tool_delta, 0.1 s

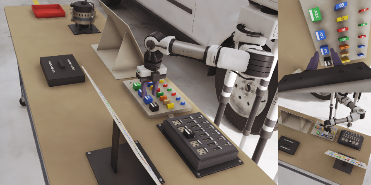R 100 641 1042, 1 100 0, 91 0 42, 38. Base. Camera 687, 5 52 85, 100 -9 0

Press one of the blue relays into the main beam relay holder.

R500500514500500500500 B500500500
